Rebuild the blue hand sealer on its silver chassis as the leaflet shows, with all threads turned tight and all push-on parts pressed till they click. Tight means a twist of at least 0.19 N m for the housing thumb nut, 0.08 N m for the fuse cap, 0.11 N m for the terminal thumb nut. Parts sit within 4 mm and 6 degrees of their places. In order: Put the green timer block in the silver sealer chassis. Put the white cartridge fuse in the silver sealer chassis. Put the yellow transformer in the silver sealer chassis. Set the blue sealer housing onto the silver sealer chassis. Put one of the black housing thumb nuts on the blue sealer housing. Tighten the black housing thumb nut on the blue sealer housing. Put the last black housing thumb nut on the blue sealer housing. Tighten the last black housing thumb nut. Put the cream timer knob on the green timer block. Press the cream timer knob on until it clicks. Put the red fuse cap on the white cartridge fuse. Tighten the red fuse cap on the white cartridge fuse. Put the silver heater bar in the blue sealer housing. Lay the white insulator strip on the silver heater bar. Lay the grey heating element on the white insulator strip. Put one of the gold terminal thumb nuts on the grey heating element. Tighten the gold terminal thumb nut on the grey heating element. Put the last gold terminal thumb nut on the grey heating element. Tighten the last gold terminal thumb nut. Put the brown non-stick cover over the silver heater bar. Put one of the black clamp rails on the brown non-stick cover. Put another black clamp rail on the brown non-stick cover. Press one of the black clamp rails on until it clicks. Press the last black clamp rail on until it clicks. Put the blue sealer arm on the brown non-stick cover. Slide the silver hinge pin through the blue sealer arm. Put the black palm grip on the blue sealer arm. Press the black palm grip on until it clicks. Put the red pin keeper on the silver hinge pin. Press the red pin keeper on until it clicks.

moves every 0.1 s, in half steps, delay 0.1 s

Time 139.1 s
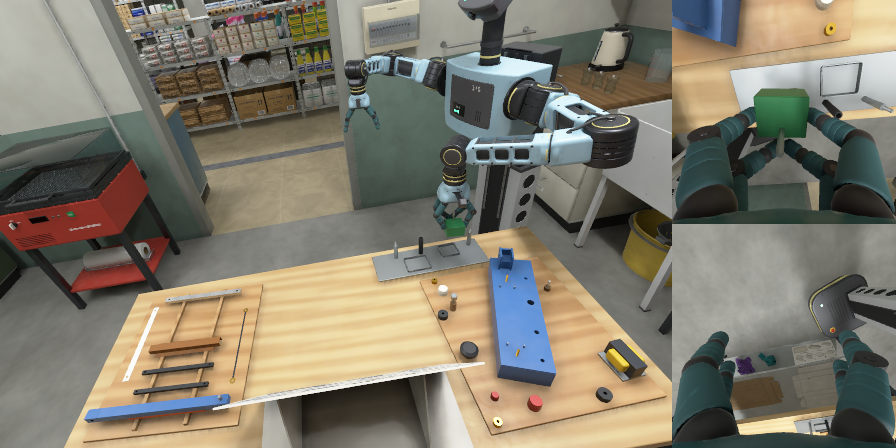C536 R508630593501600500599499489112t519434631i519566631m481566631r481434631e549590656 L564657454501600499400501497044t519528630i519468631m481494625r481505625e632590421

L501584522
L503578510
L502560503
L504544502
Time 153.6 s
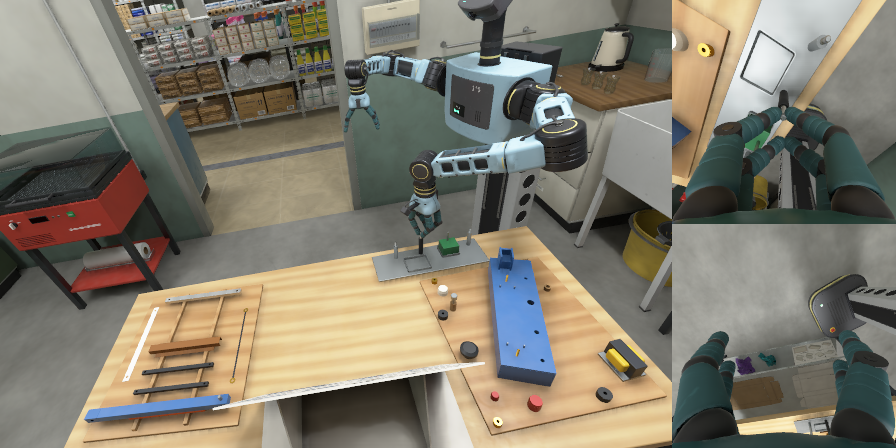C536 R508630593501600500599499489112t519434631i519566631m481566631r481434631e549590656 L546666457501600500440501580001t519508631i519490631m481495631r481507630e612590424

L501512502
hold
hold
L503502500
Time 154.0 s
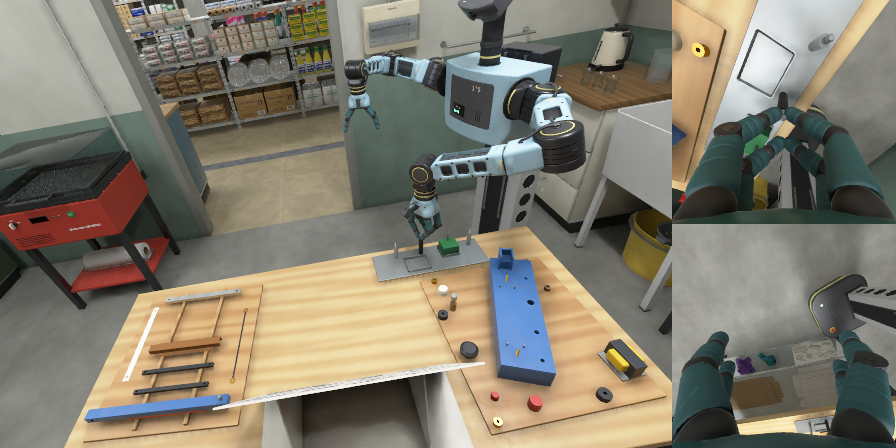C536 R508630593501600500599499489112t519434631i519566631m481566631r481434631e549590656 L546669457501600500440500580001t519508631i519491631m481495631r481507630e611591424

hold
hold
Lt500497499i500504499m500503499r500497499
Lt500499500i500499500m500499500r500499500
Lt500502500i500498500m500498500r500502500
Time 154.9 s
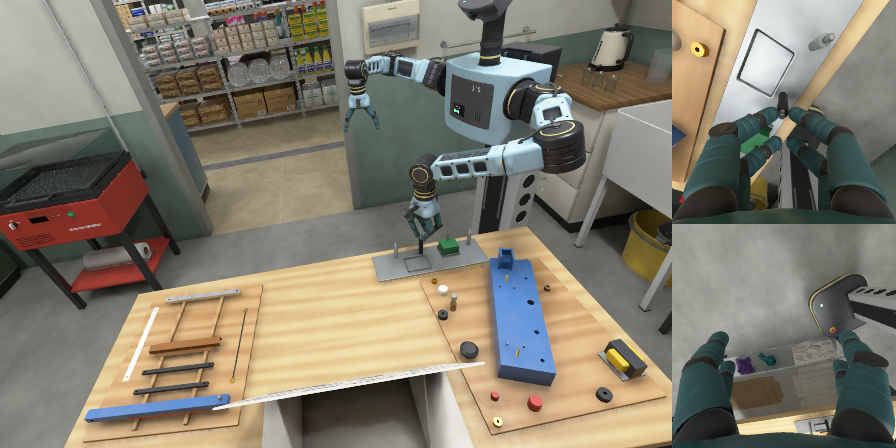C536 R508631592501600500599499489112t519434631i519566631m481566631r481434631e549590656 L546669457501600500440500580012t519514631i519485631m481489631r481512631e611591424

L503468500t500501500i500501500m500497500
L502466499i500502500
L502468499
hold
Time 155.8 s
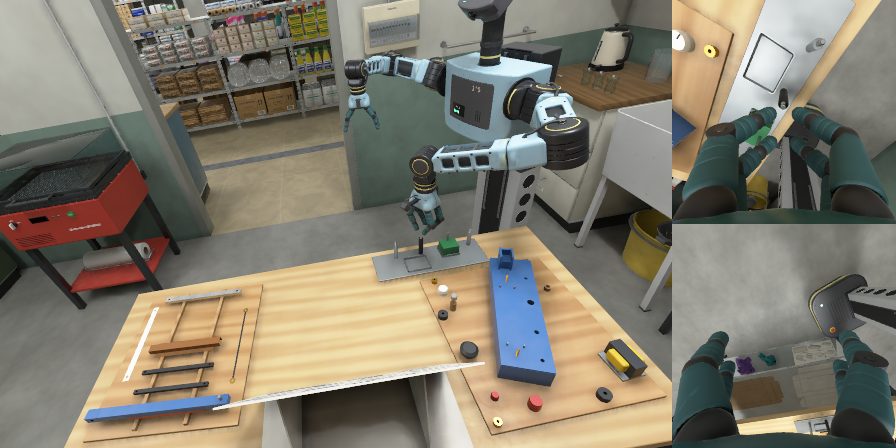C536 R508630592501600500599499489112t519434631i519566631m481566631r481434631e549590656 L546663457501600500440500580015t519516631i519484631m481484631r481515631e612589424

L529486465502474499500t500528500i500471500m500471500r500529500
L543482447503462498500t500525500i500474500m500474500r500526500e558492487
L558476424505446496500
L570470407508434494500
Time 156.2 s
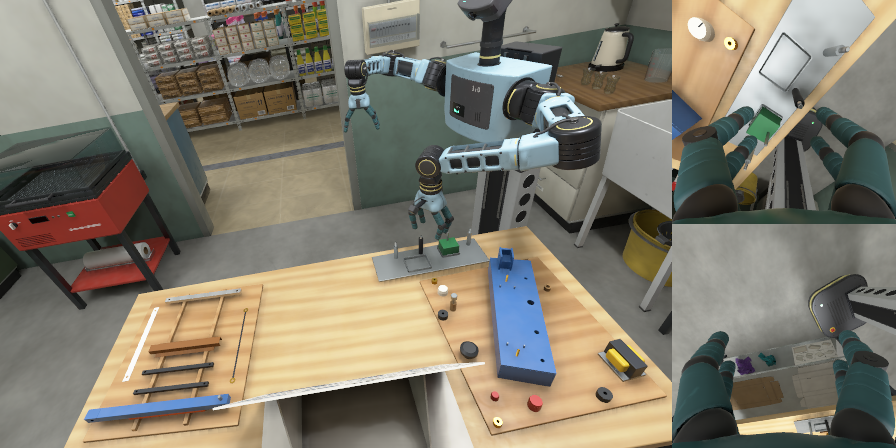C536 R508631593501600500599499489112t519434631i519566631m481566631r481434631e549590656 L550660452501600502430500571070t519544632i519458632m481458632r481542631e617589422

L580466394508424494500
L587464386510418493500
L589466382511416494500
L592470383511414494500
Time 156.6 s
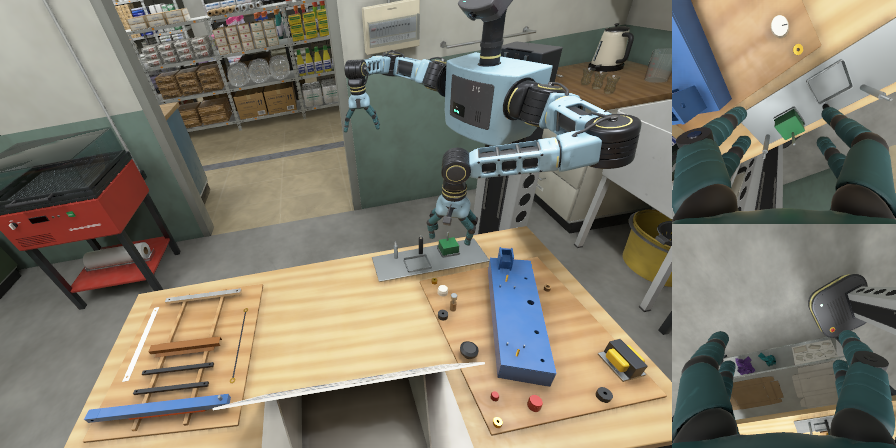C536 R508630592501600500599499489112t519434631i519566631m481566631r481434631e549590656 L562655436502600507407499538078t519547631i519453631m481453631r481547631e634590421

L592476383509414496500
L592480383510414497500
L591488381510414500500
L592492380510414500500
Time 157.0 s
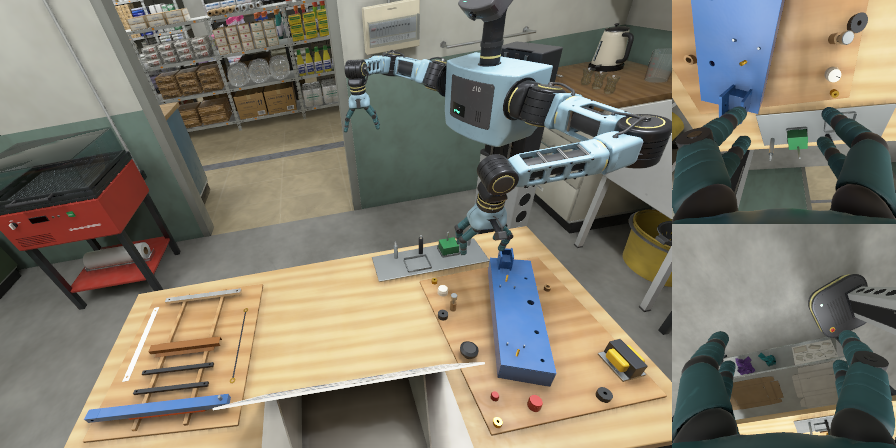C536 R508630592501600500599499489112t519434631i519566631m481566631r481434631e549590656 L576652418498599514400500493078t519547631i519453631m481453631r481547631e651593423

L594498382508412501500
L594500382510412503500
L593506384508414504500e545518523
L592512386506416505500e538518521
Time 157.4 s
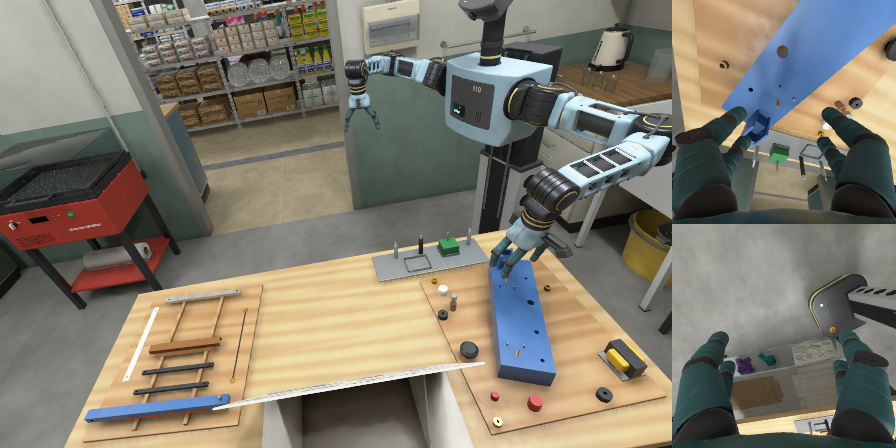C536 R508630592501600500599499489112t519434631i519566631m481566631r481434631e549590656 L590651399490598517414500448078t519547631i519453631m481453631r481547631e661595427

L588520388506418505500e526516515
L585528391505418506500
L583536395503422508500
L580540400503424508500
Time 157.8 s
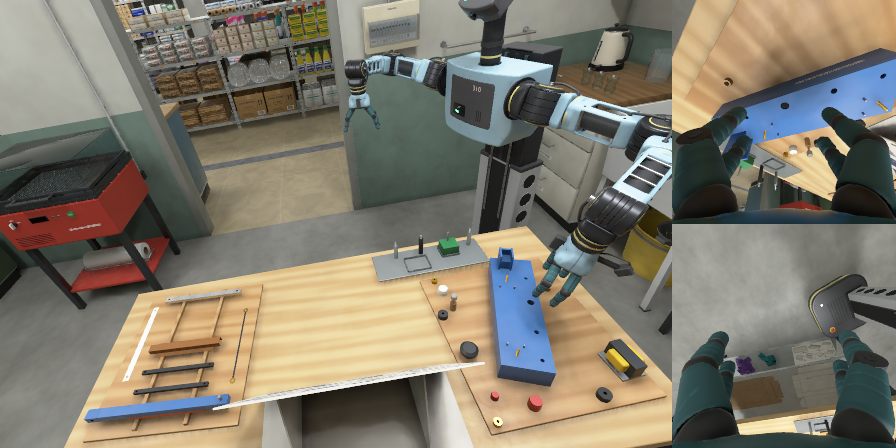C536 R508630592501600500599499489112t519434631i519566631m481566631r481434631e549590656 L603654382479597515445501417078t519547631i519453631m481453631r481547631e666598430

L578544404500428507500
L576544408500430507500
L571544411498434507500
L566542415498436507500
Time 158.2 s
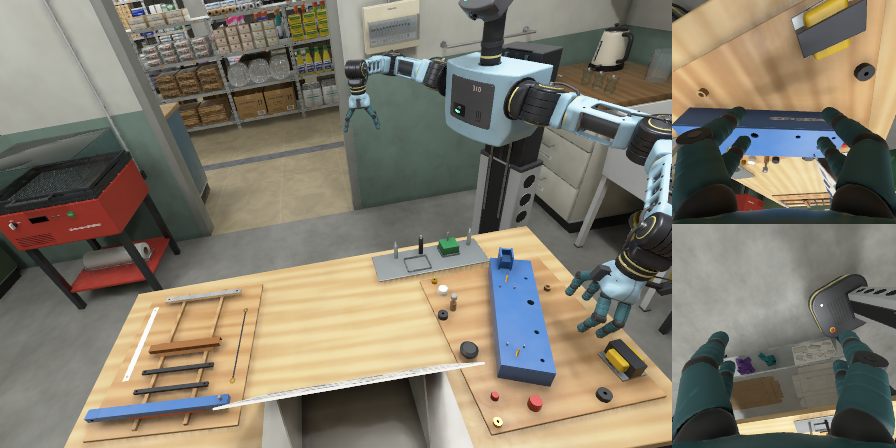C536 R508630592501600500599499489112t519434631i519566631m481566631r481434631e549590656 L615661367471595507480501402078t519547631i519453631m481453631r481547631e667598430

L559538425496444505500
L552532436498452504500
L538522451497464502500
L528514464497474502500
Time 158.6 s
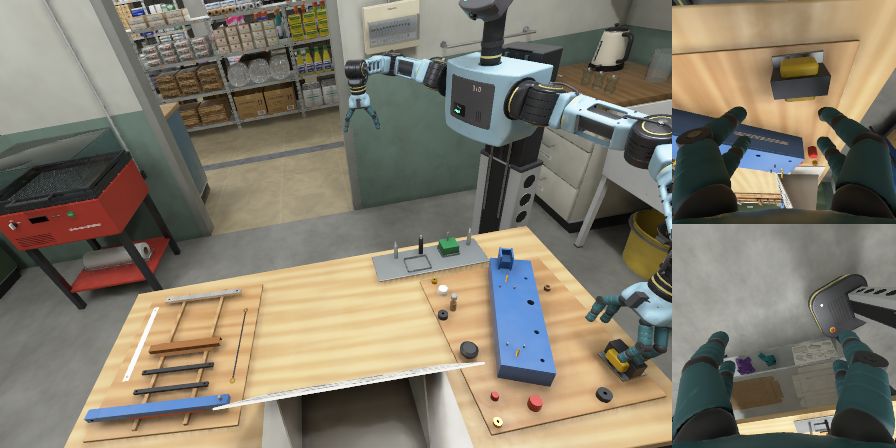C536 R508630592501600500599499489112t519434631i519566631m481566631r481434631e549590656 L623667355467594498510501400078t519547631i519453631m481453631r481547631e664597428

L517508480496484501500
hold
hold
hold
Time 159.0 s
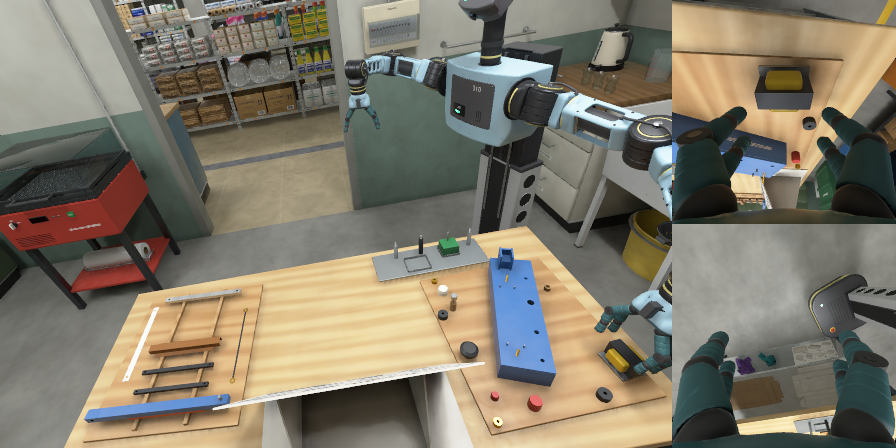C536 R508630592501600500599499489112t519434631i519566631m481566631r481434631e549590656 L626669352466594494519500402078t519547631i519453631m481453631r481547631e662597427

hold
hold
hold
L500496503
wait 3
L501502504
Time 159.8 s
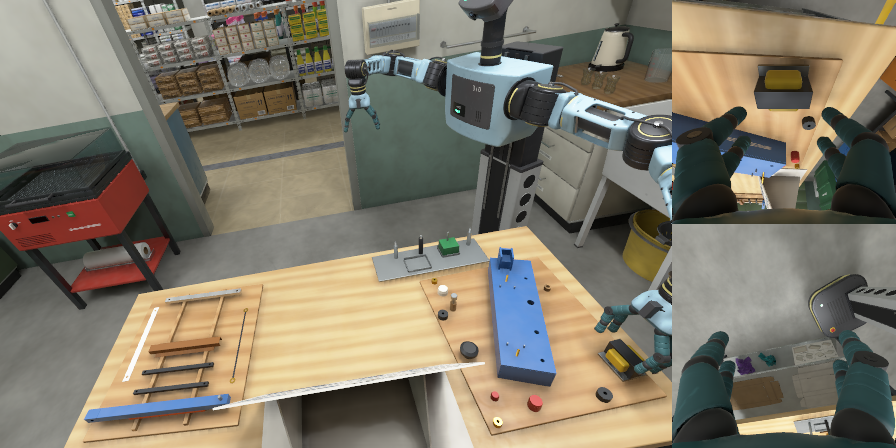C536 R508630592501600500599499489112t519434631i519566631m481566631r481434631e549590656 L626669352467594493519500402078t519547631i519453631m481453631r481547631e662597427

L501510504500498500500
L501522504
L500530503
L500536503
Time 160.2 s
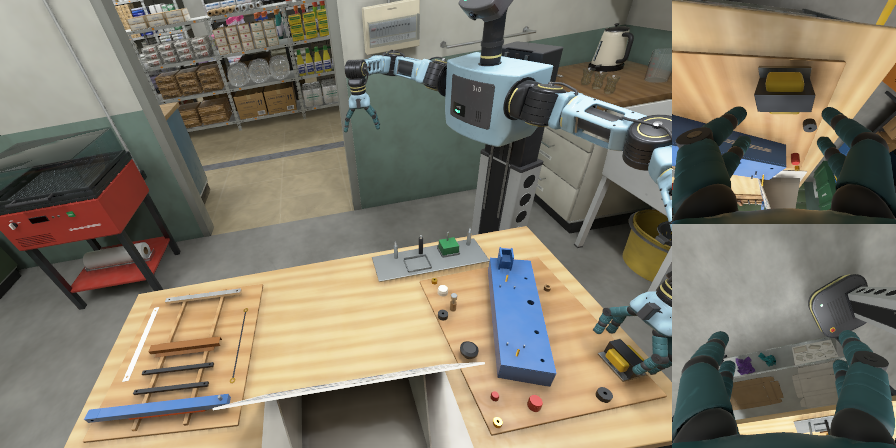C536 R508630592501600500599499489112t519434631i519566631m481566631r481434631e549590656 L626671352467594493519500402078t519547631i519453631m481453631r481547631e662597427

L500536503
L501528502
L501518502
hold
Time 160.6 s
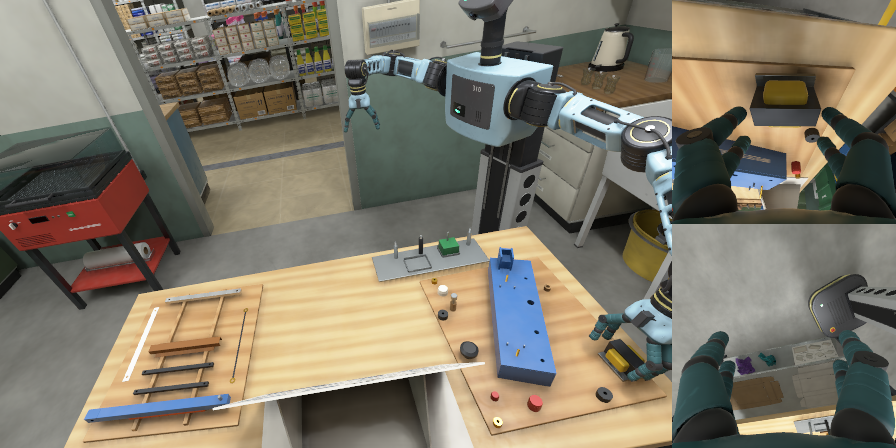C536 R508630592501600500599499489112t519434631i519566631m481566631r481434631e549590656 L626676352467594493520500402078t519547631i519453631m481453631r481547631e659597426

L501504502
L501500502
hold
hold
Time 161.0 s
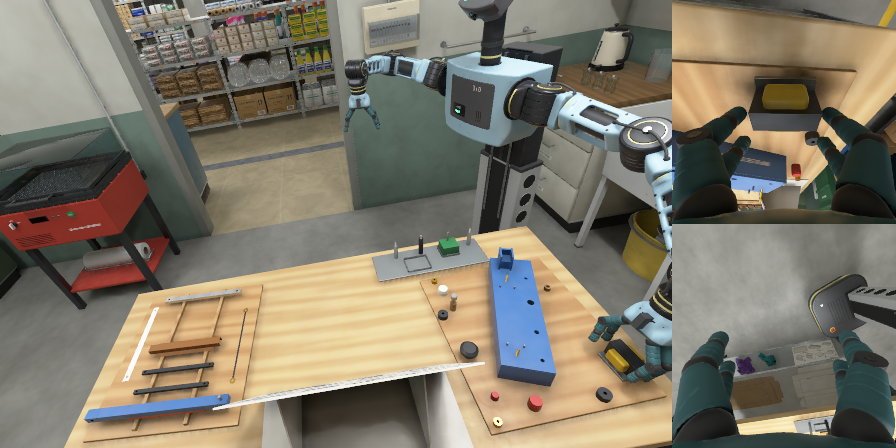C536 R508630592501600500599499489112t519434631i519566631m481566631r481434631e549590656 L626677352467594493520500402078t519547631i519453631m481453631r481547631e658597426

Lt500495500i500505500m500505500r500494500
Lt500489500i500511500m500511500r500487500
Lt500489500i500511500m500511500
Lt500489500i500511500m500511500r500488500
Lt500502500i500499500m500512500r500488500
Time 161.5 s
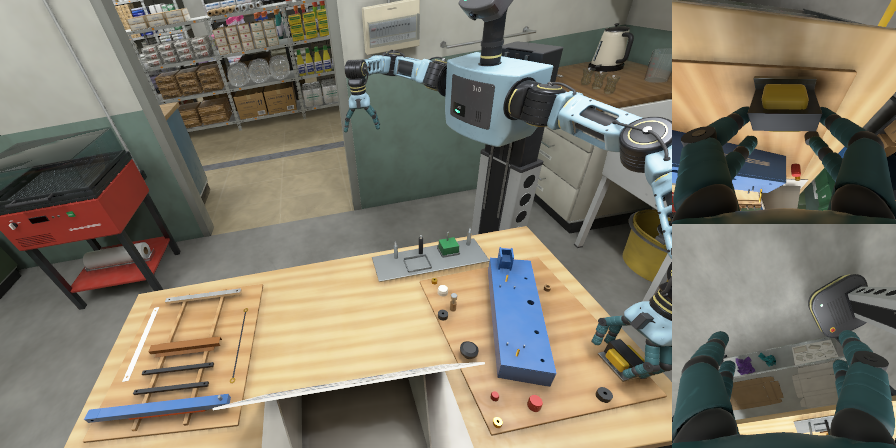C536 R508630592501600500599499489112t519434631i519566631m481566631r481434631e549590656 L626677352467594493520500402063t519540632i519461631m481462631r481536631e658597426

Lm500512499r500488500
Lt500500499i500501499m500505499r500496500
Lt500486498i500521497m500515496r500485496
L501492502t500472494i500539489m500531487r500469486
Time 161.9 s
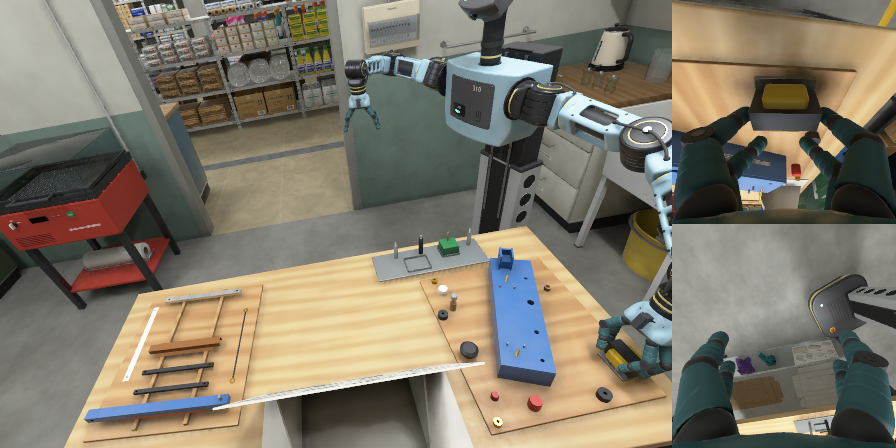C536 R508630592501600500599499489112t519434631i519566631m481566631r481434631e549590656 L626677352467594493520500402064t519541631i519461631m481473631r481526631e658597426

L500482503t500464489i500550479m500540478r500460477
L498468507500506500500t500466490m500529483r500472483
L493452510500514500500t500463488i500553476m500521487r500480487e515492504
L484442522500528500500r500480488e512490503
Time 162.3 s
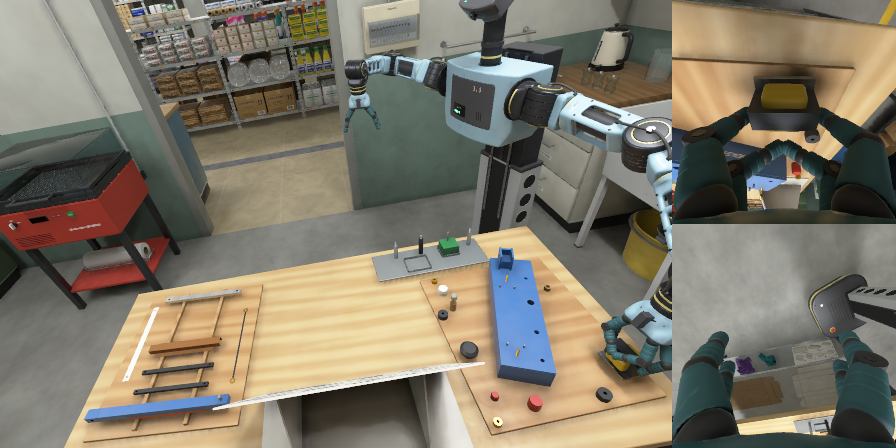C536 R508630592501600500599499489112t519434631i519566631m481566631r481434631e549590656 L625676352466594494518500402059t519538630i519463631m481494623r481504623e659597426

L474438532500544500500
L460434543500564500500
L450436553500582500500
L440440560500594500500
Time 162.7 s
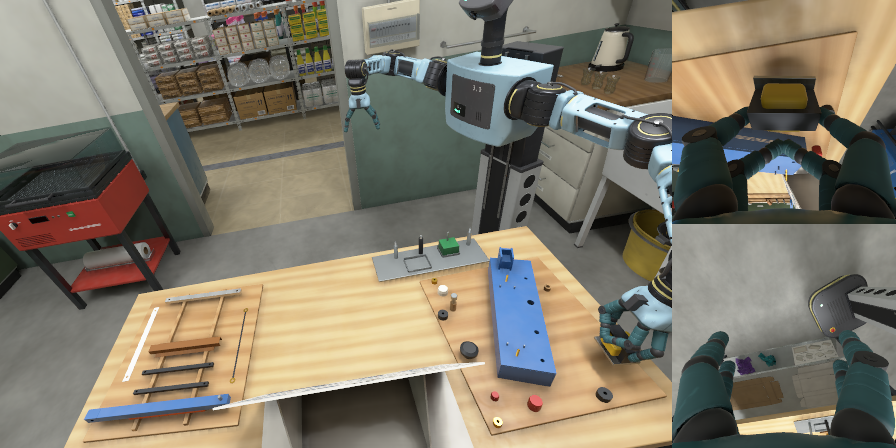C536 R508630592501600500599499489112t519434631i519566631m481566631r481434631e549589656 L621667357466594502494500400059t519537630i519462631m481494624r481504624e661596427

L437446565500602500500
L433448568500606500500
L432450569500608500500
L432450569502608499500
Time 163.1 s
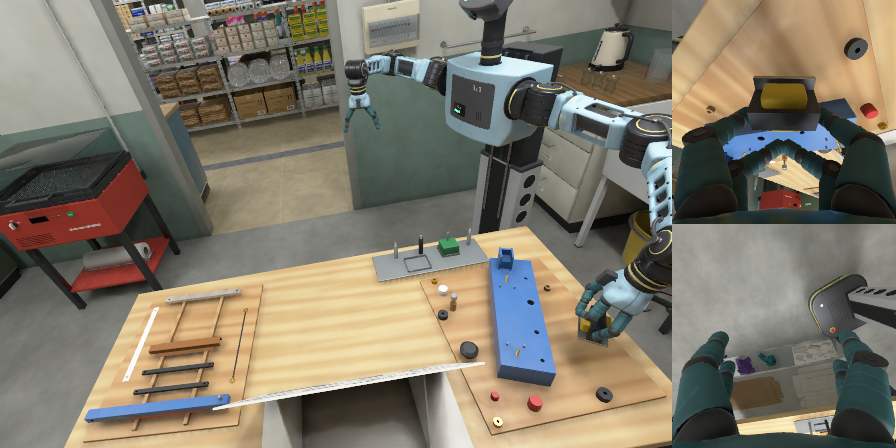C536 R508630592501600500599499489112t519434631i519566631m481566631r481434631e549589656 L611659366472594519444500417059t519537630i519462631m481494624r481504624e658595426

L430452570503608500500
L430456570502608499500
L430460570500608500500
L430468570500608500500
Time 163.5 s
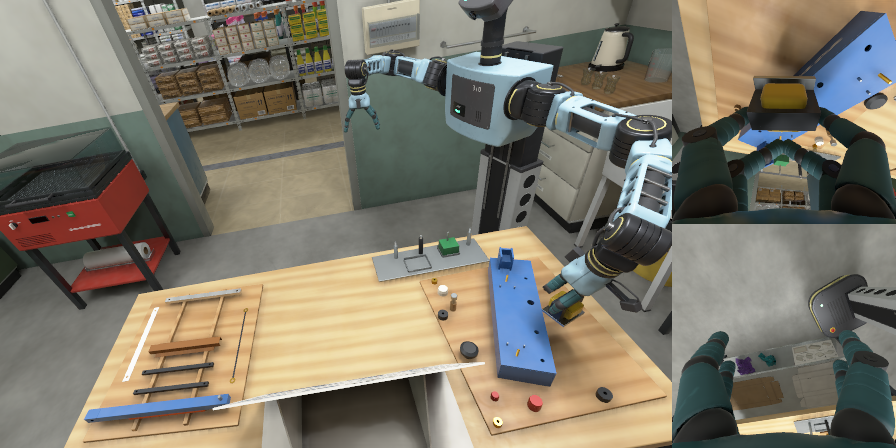C536 R508630592501600500599499489112t519434631i519566631m481566631r481434631e549589656 L601653377487594532408500461059t519537630i519462631m481494624r481504624e651593423

L430476570500606500500
L430484570500606500500
L430488570500606500500
Re499502498 L431492572500606500500e441488495
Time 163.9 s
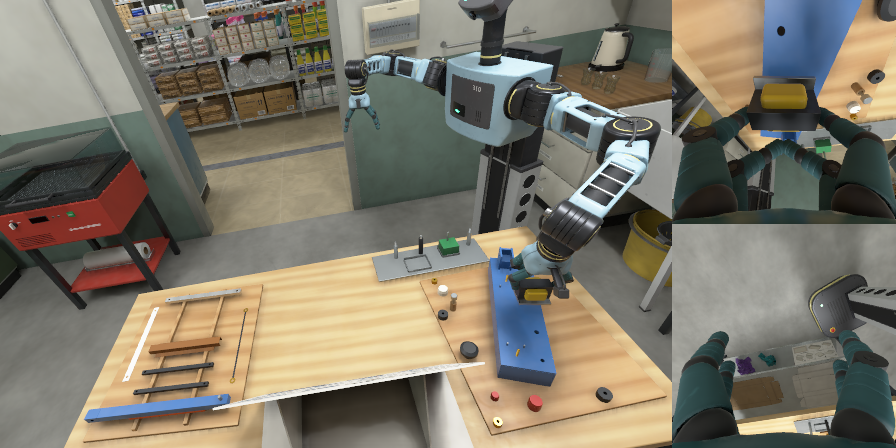C536 R508630592501600500599499489112t519434631i519566631m481566631r481434631e549589656 L590650387507594533402500518059t519537630i519462631m481494624r481504624e643592421

L431494572500606500500e443486498
L431492572500606500500e442486499
L433492573500606500500e440488500
L433494573500606500500e441492502
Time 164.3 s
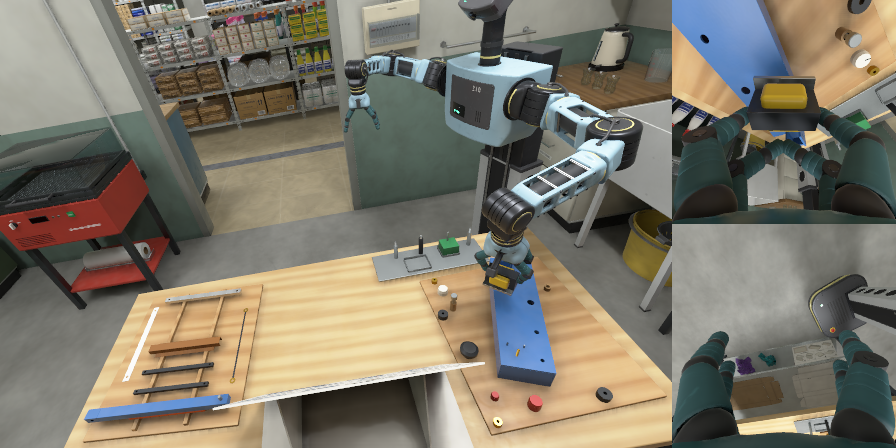C536 R508630592501600500599499489112t519434631i519566631m481566631r481434631e549590656 L579650397524594524428501569059t519537630i519462631m481494624r481504624e635591421

L433498573501606502500e441488505
L433506573501604502500
L433512573501604502500
L434522575500604500500
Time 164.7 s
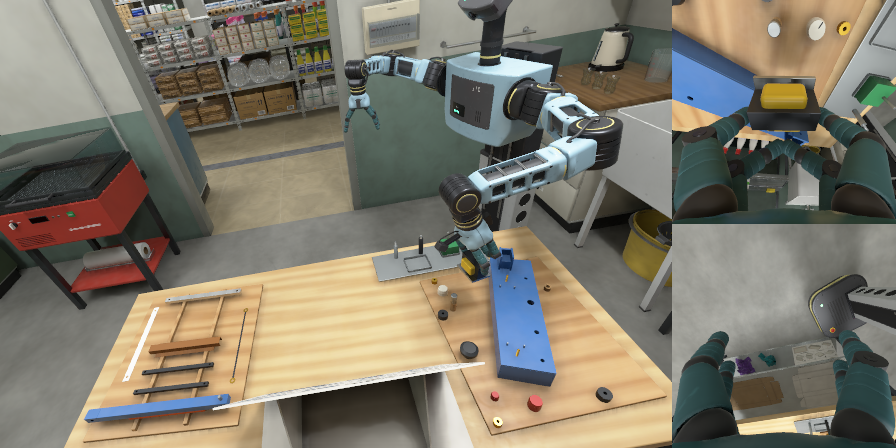C536 R508630592501600500599499489112t519434631i519566631m481566631r481434631e549590656 L569651408534594508477500597059t519537630i519462631m481494624r481504624e626589421

L434530575501606502500
L435538574501606502500
L435542574501606502500
L437544573501606502500
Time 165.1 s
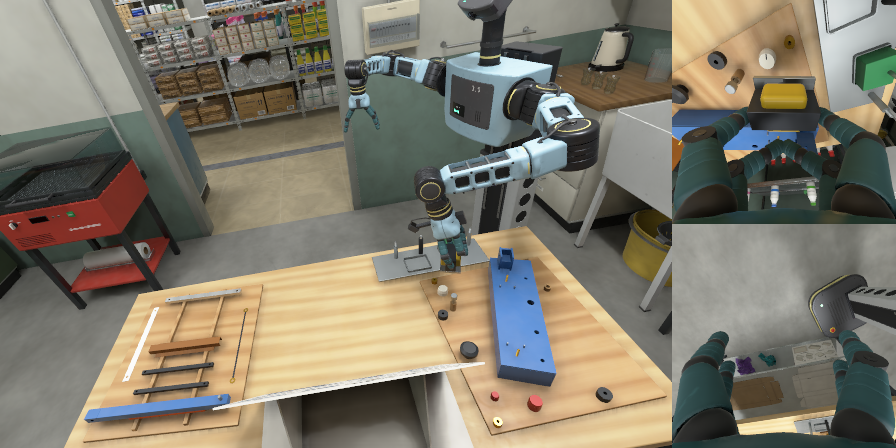C536 R508630592501600500599499489112t519434631i519566631m481566631r481434631e549590656 L558657419533594488533500594059t519537630i519462631m481494624r481504624e617590423

L437546573501606502500
L437544573501604502500
L439544571501602502500
L444538565502594503500
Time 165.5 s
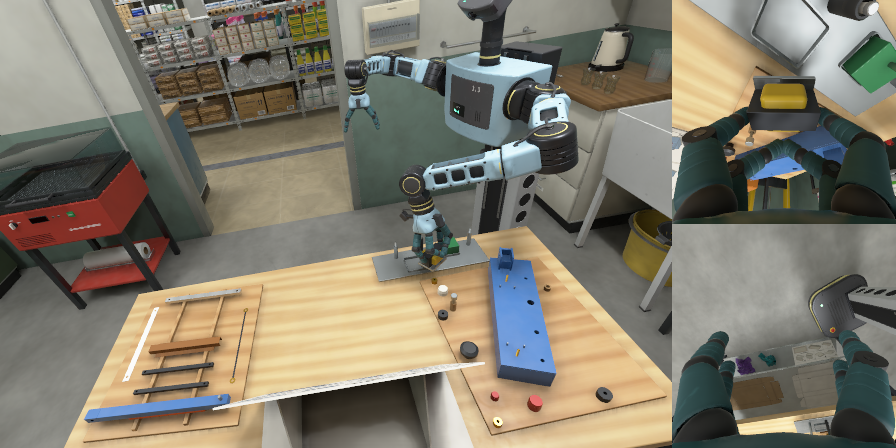C536 R508630592501600500599499489112t519434631i519566631m481566631r481434631e549590656 L548665429522594472579499561059t519537630i519462631m481494624r481504624e608592425

L451534557502584503500
L463524543502566503500
L474518532501548502500
L486508518501528502500
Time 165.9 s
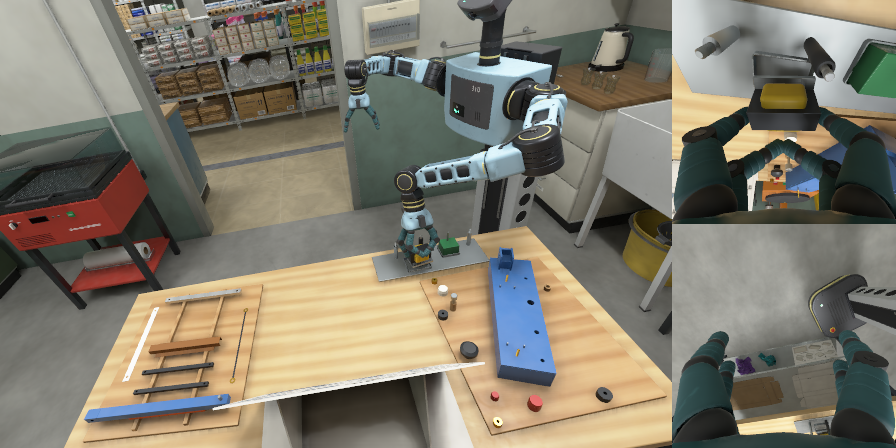C536 R508631592501600500599499489112t519434631i519566631m481566631r481434631e549590656 L539671437508594466598499521059t519537630i519462631m481494624r481504624e602594428

hold
L499496506501506502500
hold
hold
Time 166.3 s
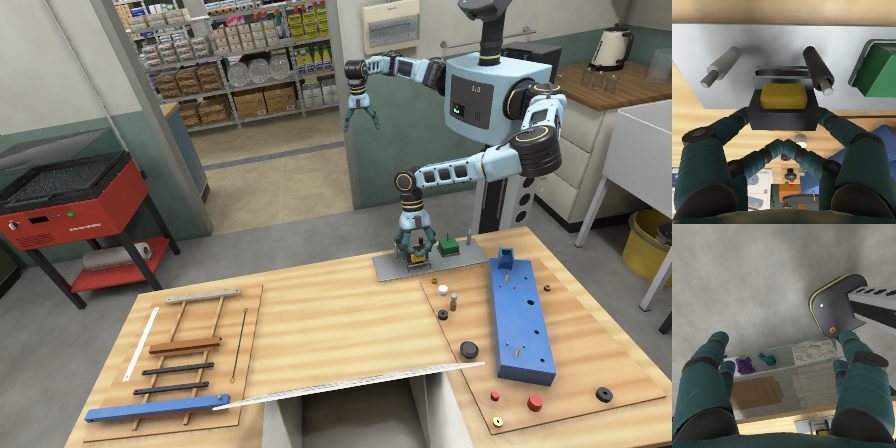C536 R508631592501600500599499489112t519434631i519566631m481566631r481434631e549590656 L538672439505594466599500512059t519537630i519462631m481494624r481504624e601594428

L501494502501500502500
Lt500464489i501553475
L503496500
L504498499i501553475
L506500498504500502500t499464489i501553475
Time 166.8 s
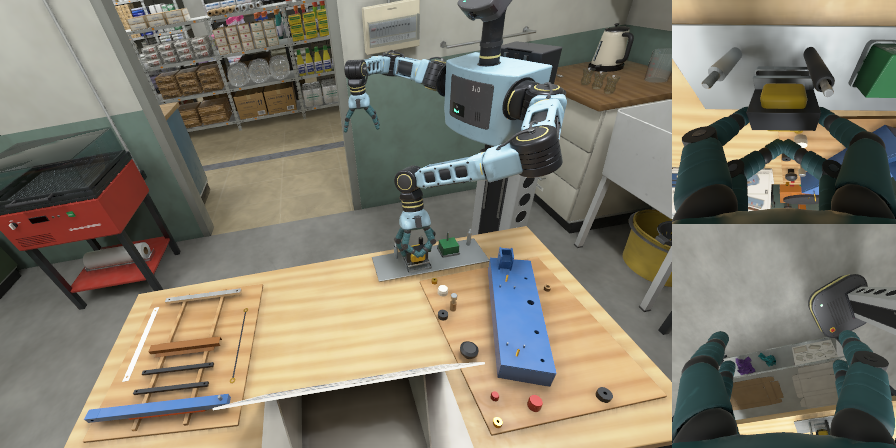C536 R508631592501600500599499489112t519434631i519566631m481566631r481434631e549590656 L538672439504594466599500512059t519537630i519462631m481494624r481504624e602594428

L506504498i501553475
L506508498i501553475
L506512501502500503500i501553475
L506514501i501553475
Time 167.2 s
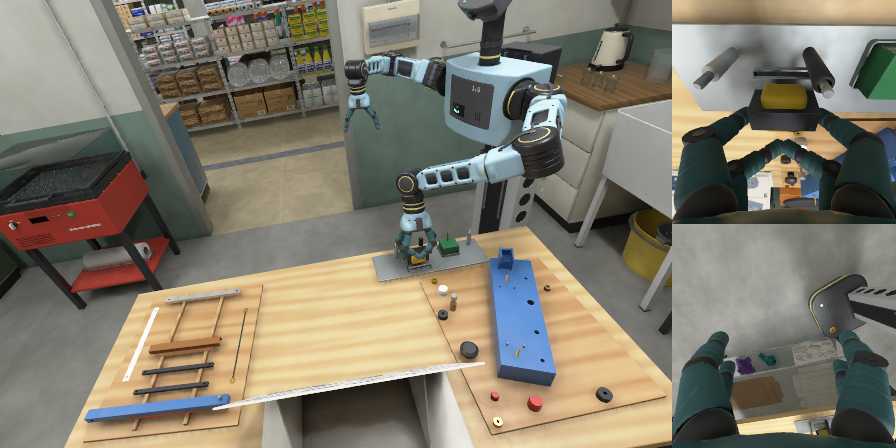C536 R508630592501600500599499489112t519434631i519566631m481566631r481434631e549590656 L538674439503594467599501512059t518537630i519462631m481494624r481504624e602595428

L504516502i501553475
L503512500i501553475
L503508500i501552475
Li501553475
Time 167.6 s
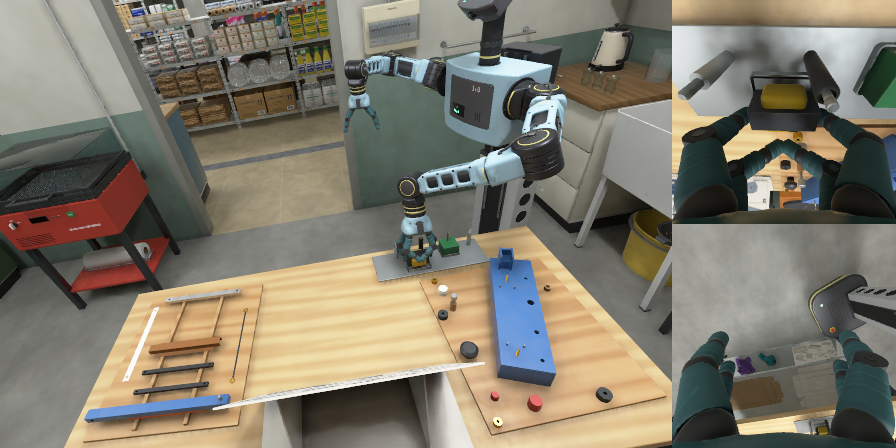C536 R508630592501600500599499489112t519434631i519566631m481566631r481434631e549590656 L539677438503595467599501512059t518537630i519462631m481494624r481504624e603596428

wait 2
L503502500t500481497i501530493m500511494r500489494
Lt501500500i500499500m500501500r500501500
Lt500502500i500498500m500498500r500502500
Lt500504500i500496500m500496500r500504500
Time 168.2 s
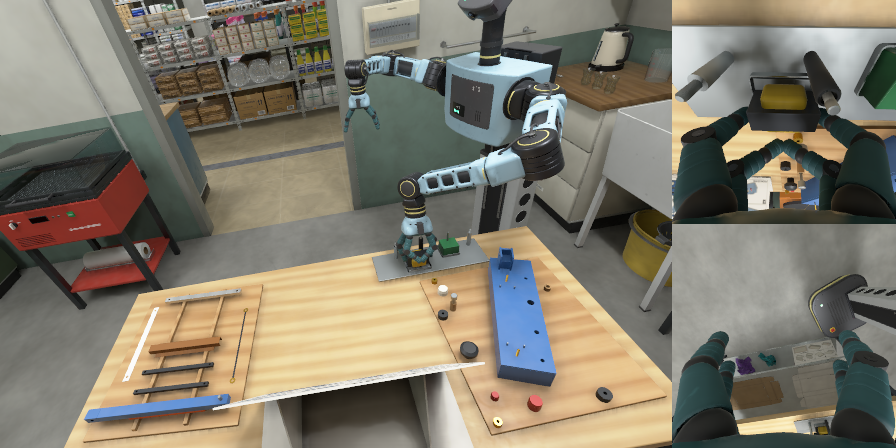C536 R508630593501600500599499489112t519434631i519566631m481566631r481434631e549590656 L539677439502595468599502512062t518538630i519460631m481493625r481506625e603596428

L502498499t500510500i500491500m500482503r500517503
L502490499t500513501i500487500m500469506r500531506
L503474500t500506501i500493500m500470505r500531506
L503462500t500498500i500501500m500479503r500523503
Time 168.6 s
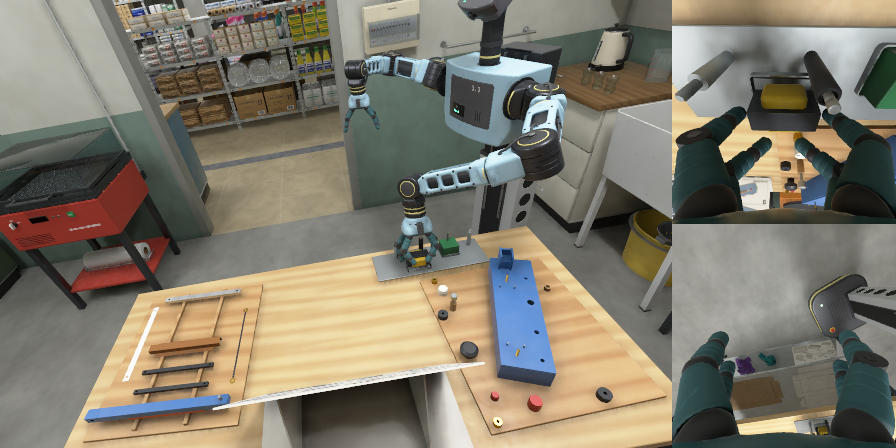C536 R508631592501600500599499489112t519434631i519566631m481566631r481434631e549590656 L539677438502595468599502512083t518550631i519450631m481473630r481526629e603596428

L503458500t500494500i500506500m500489501
L503462500m500494500r500506500
Lr500503500
L500486500r500502500
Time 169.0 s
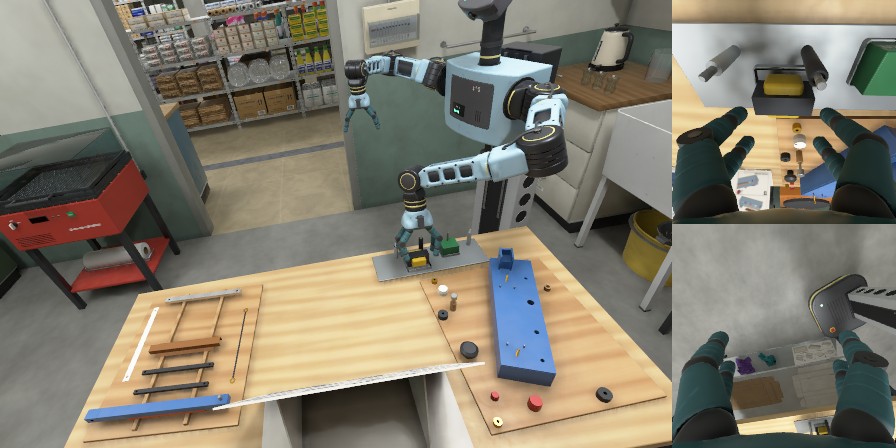C536 R508631593501600500599499489112t519434631i519566631m481566631r481434631e549590656 L539671439502595468599502512075t518545631i519454631m481457631r481543631e604594427

hold
Lm500499500
Lr500501500
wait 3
L504500499
hold
hold
L503500498
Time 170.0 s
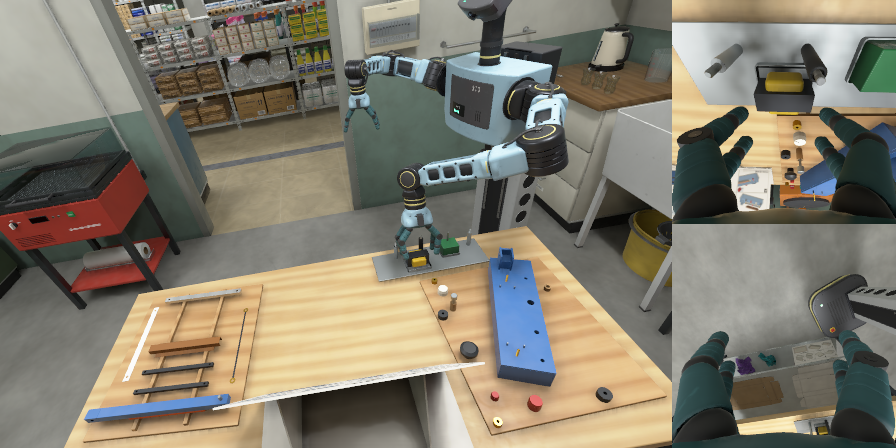C536 R508631593501600500599499489112t519434631i519566631m481566631r481434631e549590656 L539670438502595468599502512074t518545631i519455631m481456631r481544631e604593427

hold
hold
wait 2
L505496496500494500500t500512500i500488500m500488500r500512500
L510494493500486500500t500521500i500479500m500478500r500522500
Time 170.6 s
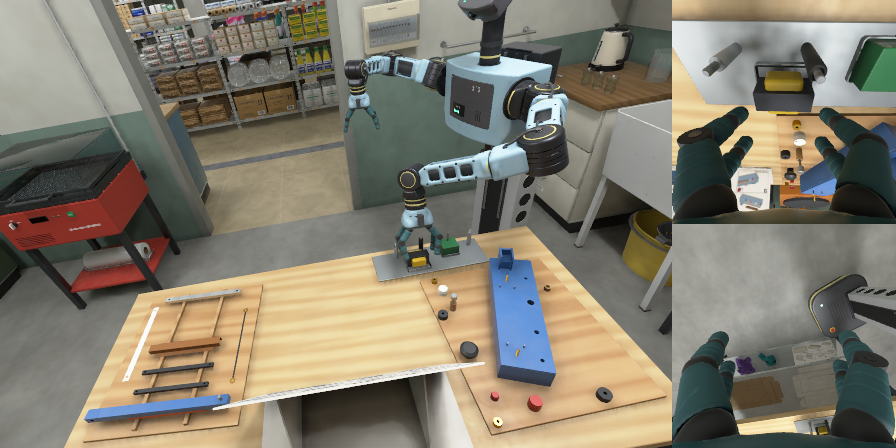C536 R508631593501600500599499489112t519434631i519566631m481566631r481434631e549590656 L539670438502595468599502512074t518545631i519455631m481456631r481544631e604593427

L517492482503474500500
L525488474504464502500
L532484463507450502500
L539480455507438502500
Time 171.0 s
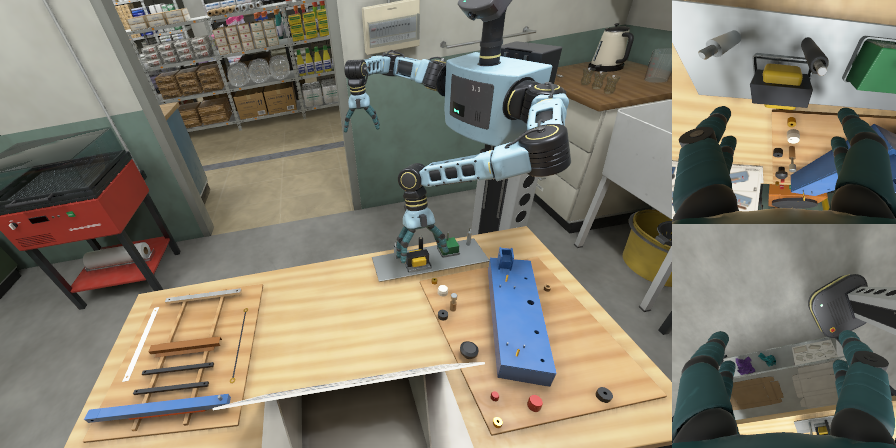C536 R508631593501600500599499489112t519434631i519566631m481566631r481434631e549590656 L541669436506595469597502523112t518565631i519435631m481435631r481565631e606593426

L546478448507428502500
L548478444508422504500
L549478443508420504500
L549478443508418507500
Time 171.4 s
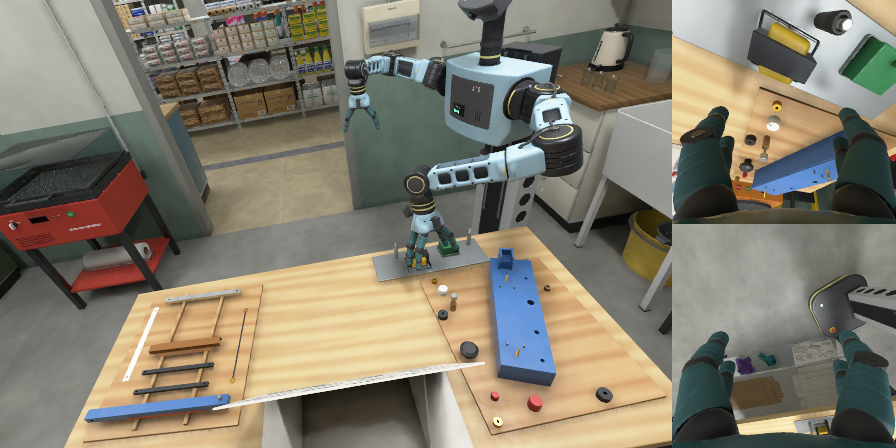C536 R508631593501600500599499489112t519434631i519566631m481566631r481434631e549590656 L547666429514596476583502555112t518566631i519434631m481434631r481566631e612593424

L551482441506418505500e548494487
L551484441506418508500e552496489
L552490443505420506500e553498490
L552492443504420509500e554502492
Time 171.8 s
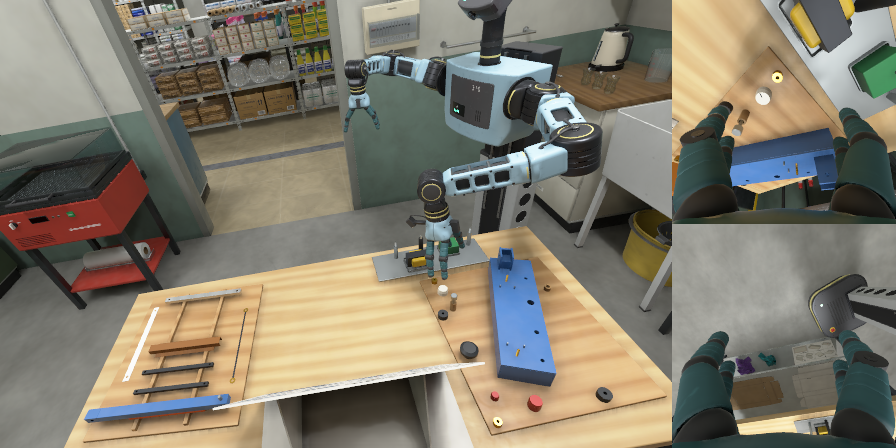C536 R508630592501600500599499489112t519434631i519566631m481566631r481434631e549589656 L555663420518598488551501586112t518566631i519434631m481434631r481566631e619593422

L552496443503420508500e554502492
L552498443502418509500e555502493
L552498443502418509500e553502497
L552500443499418508500e554502499
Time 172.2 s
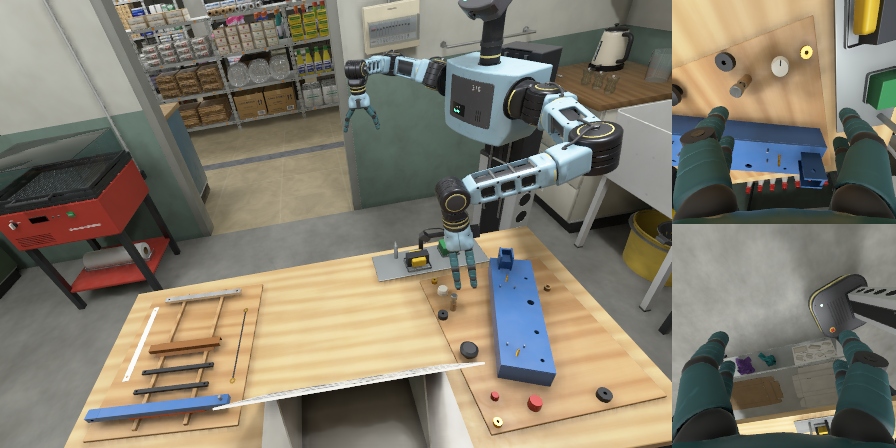C536 R508630592501600500599499489112t519434631i519566631m481566631r481434631e549590656 L563662411517599498510500599112t518566631i519434631m481434631r481566631e628593421

L552500443497420510500
L553502445497420510500
L553504445496420508500
L553506445496420508500
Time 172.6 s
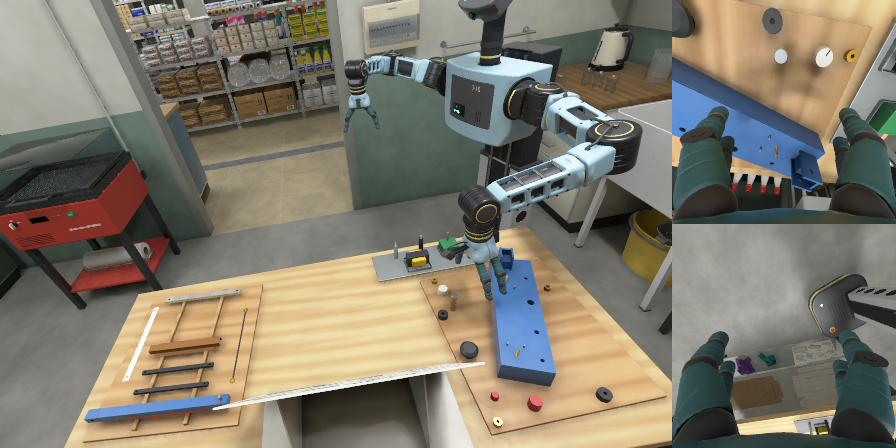C536 R508630592501600500599499489112t519434631i519566631m481566631r481434631e549590656 L570663403511599504467500594112t518566631i519434631m481434631r481566631e637593421

L552508446493420508500
L552510446493420508500
L550510447492420506500
L549510448492424506500
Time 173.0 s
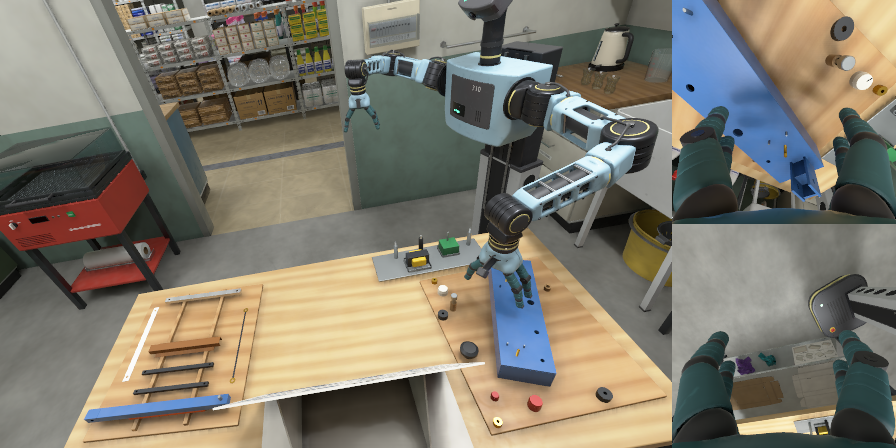C536 R508630592501600500599499489112t519434631i519566631m481566631r481434631e549590656 L578664394505600505430500571112t518566631i519434631m481434631r481566631e645594422

L543508455494432505500
L538508461494442505500
L530506473494456502500
L520502480496470501500
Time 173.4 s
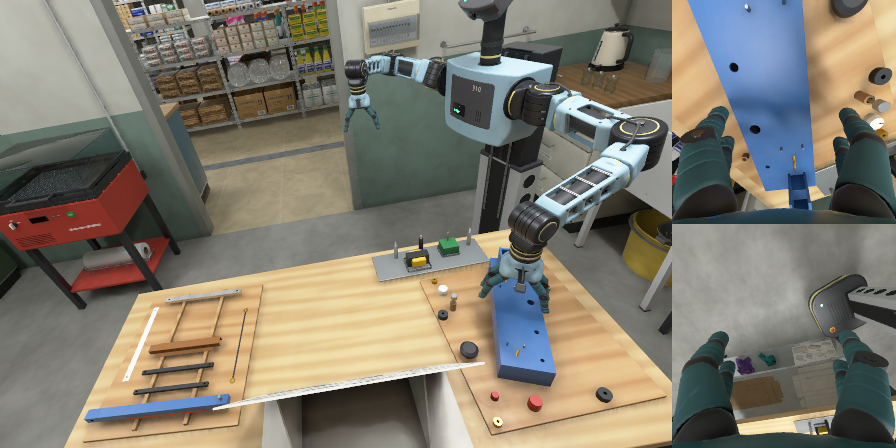C536 R508630592501600500599499489112t519434631i519566631m481566631r481434631e549590656 L585666386500600503408499539112t518566631i519434631m481434631r481566631e650594423

L512500489497482500500
hold
hold
hold
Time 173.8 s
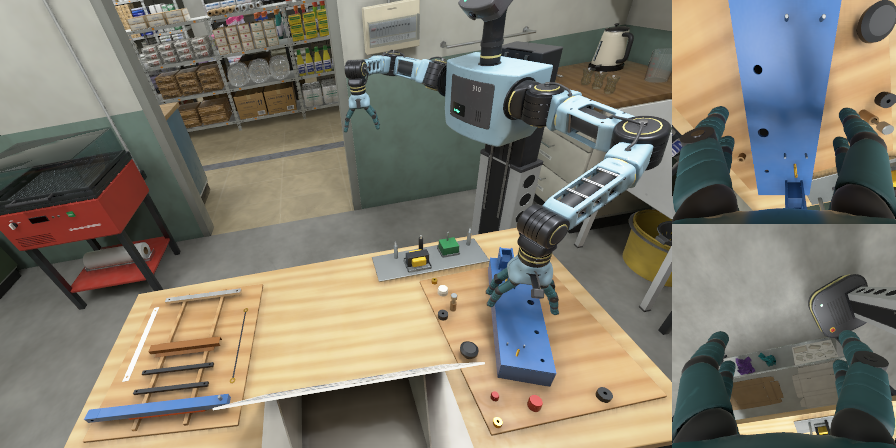C536 R508630592501600500599499489112t519434631i519566631m481566631r481434631e549590656 L587666384500600501404500526112t518566631i519434631m481434631r481566631e651594423

hold
hold
hold
L501498504
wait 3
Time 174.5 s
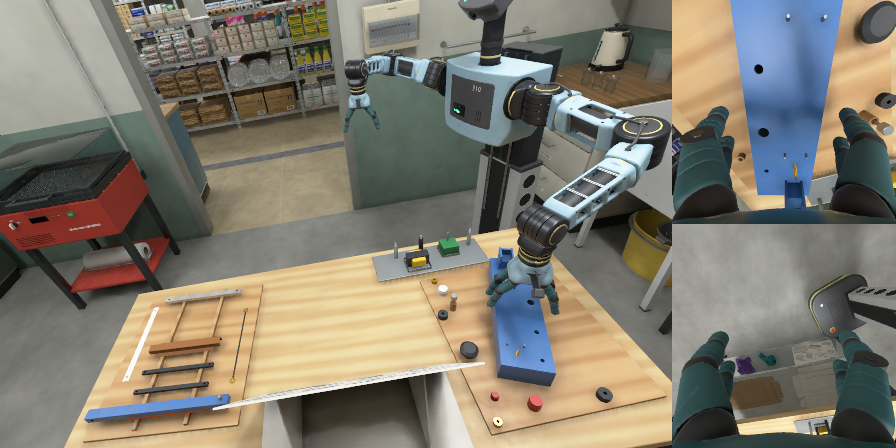C536 R508630592501600500599499489112t519434631i519566631m481566631r481434631e549590656 L587666384500600501403500526112t518566631i519434631m481434631r481566631e651594423

hold
L501502502
L501508502498500501500
L501520502
L501530502
L501538502
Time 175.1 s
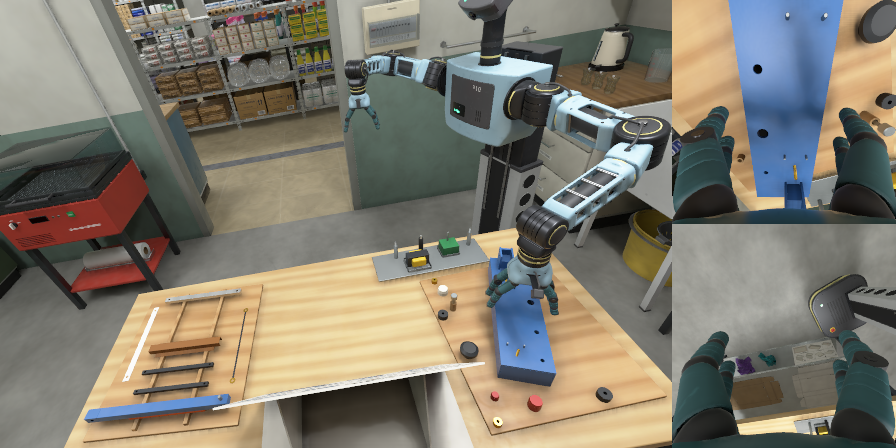C536 R508630592501600500599499489112t519434631i519566631m481566631r481434631e549590656 L587667384500600500403500526112t518566631i519434631m481434631r481566631e651595423

L501542502
L501540502
L501534502
L501524502
